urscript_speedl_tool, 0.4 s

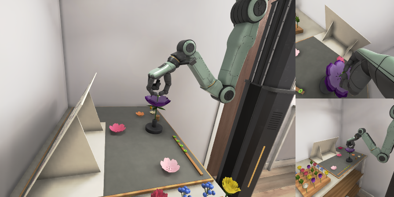R 64 196 662, 0 100 0, -97 0 -26, 0, tips 22 42 129, 25 67 131, 8 52 86, -13 49 76. Base. Camera 391, 3 31 95, 100 -9 0

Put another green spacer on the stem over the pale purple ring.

speedl(in_tool([-0.002, 0.000, 0.009, 0.00, 0.00, 0.00]), a=5)
rq_move(255)
set_thumb([0.000, 0.000, 0.000])
set_index([0.000, 0.000, 0.000])
set_middle([0.000, 0.000, 0.000])
set_ring([0.000, 0.000, 0.000])
set_base([0.000, 0.000, 0.000])
